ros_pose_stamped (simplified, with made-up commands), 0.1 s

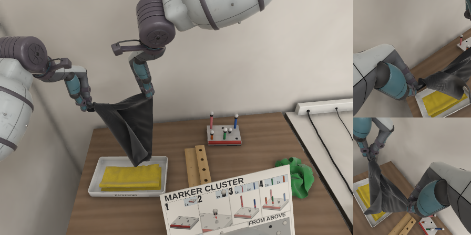R 664 208 487, -12 -2 -99, 97 22 -12, 0, tips 20 47 154, 25 63 155, 6 58 153. L 719 402 447, -12 -9 -99, -94 34 8, 0, tips 16 -47 154, 27 -61 154, 6 -60 155. Base. Camera 28 240 931, 73 -14 -66, -24 -97 -6
right_pose: {position: {x: 0.6640, y: 0.2079, z: 0.4875}, orientation: {x: -0.624, y: -0.779, z: 0.045, w: 0.041}}
right_gripper: {position: 0.0000}
right_thumb: {thumb_x: 0.0199, thumb_y: 0.0470, thumb_z: 0.1542}
right_index: {index_x: 0.0255, index_y: 0.0634, index_z: 0.1548}
right_middle: {middle_x: 0.0063, middle_y: 0.0582, middle_z: 0.1532}
left_pose: {position: {x: 0.7185, y: 0.4022, z: 0.4471}, orientation: {x: 0.576, y: -0.814, z: 0.003, w: 0.075}}
left_gripper: {position: 0.0000}
left_thumb: {thumb_x: 0.0162, thumb_y: -0.0467, thumb_z: 0.1538}
left_index: {index_x: 0.0271, index_y: -0.0614, index_z: 0.1543}
left_middle: {middle_x: 0.0058, middle_y: -0.0595, middle_z: 0.1545}
base: {forward: 0.0000, left: 0.0000, turn_left: 0.000}

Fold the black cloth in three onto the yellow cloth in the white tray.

right_pose: {position: {x: 0.6696, y: 0.1918, z: 0.5006}, orientation: {x: -0.594, y: -0.800, z: 0.083, w: 0.001}}
right_thumb: {thumb_x: 0.0240, thumb_y: 0.0748, thumb_z: 0.1435}
right_index: {index_x: 0.0289, index_y: 0.0444, index_z: 0.1467}
right_middle: {middle_x: 0.0070, middle_y: 0.0526, middle_z: 0.1499}
left_pose: {position: {x: 0.7234, y: 0.3789, z: 0.4434}, orientation: {x: 0.568, y: -0.814, z: 0.038, w: 0.119}}
left_gripper: {position: 0.0005}
left_thumb: {thumb_x: 0.0239, thumb_y: -0.0743, thumb_z: 0.1440}
left_index: {index_x: 0.0285, index_y: -0.0446, index_z: 0.1473}
left_middle: {middle_x: 0.0067, middle_y: -0.0527, middle_z: 0.1503}
base: {forward: 0.0000, left: -0.0001, turn_left: 0.000}
